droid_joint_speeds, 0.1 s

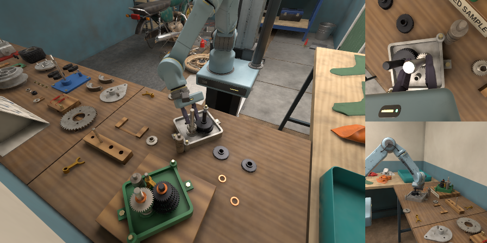R joints -15 40 -26 107 67 59 39, 622 73 93, 36 54 -76, 83 -55 0, 28. Torso joints 523. Base. Camera 1006 273 538, -60 -35 -72, -48 88 -3

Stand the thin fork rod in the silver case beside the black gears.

[-0.11, -0.35, -0.16, -0.19, -0.60, 0.18, 0.61, 0.61, -0.001, 0.000, 0.000, 0.00]
